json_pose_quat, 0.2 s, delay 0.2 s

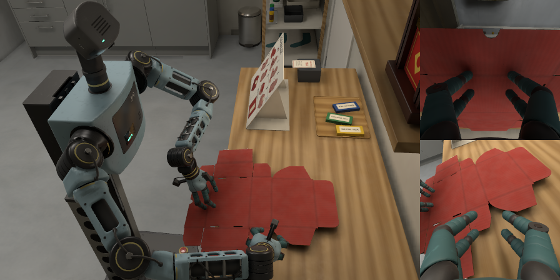R 556 -198 89, 9 73 -67, 95 -26 -16, 40, tips 19 -28 131, 19 28 131, -19 28 131, -19 -28 131. L 340 2 19, 38 1 -93, -2 100 0, 57, tips 19 37 131, 19 -36 131, -19 -36 131, -19 37 131. Base. Camera 549 -808 1033, -17 73 -66, 98 16 -8
{"right": {"position": [0.556, -0.198, 0.089], "rotation": [0.300, -0.747, -0.528, -0.272], "gripper": 0.040, "thumb": [0.019, -0.028, 0.131], "index": [0.019, 0.028, 0.131], "middle": [-0.019, 0.028, 0.131], "ring": [-0.019, -0.028, 0.131]}, "left": {"position": [0.340, 0.002, 0.019], "rotation": [0.193, -0.011, 0.981, 0.003], "gripper": 0.057, "thumb": [0.019, 0.037, 0.131], "index": [0.019, -0.036, 0.131], "middle": [-0.019, -0.036, 0.131], "ring": [-0.019, 0.037, 0.131]}, "base": [0.000, 0.000, 0.000]}

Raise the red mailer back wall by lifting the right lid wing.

{"right": {"position": [0.578, -0.204, 0.083], "rotation": [0.443, -0.850, -0.202, -0.200], "index": [0.019, 0.029, 0.131], "middle": [-0.019, 0.029, 0.131], "ring": [-0.019, -0.029, 0.131]}, "left": {"position": [0.340, 0.002, 0.013], "rotation": [0.193, -0.010, 0.981, 0.003], "gripper": 0.058, "thumb": [0.019, 0.036, 0.131], "index": [0.019, -0.037, 0.131], "middle": [-0.019, -0.037, 0.131]}}
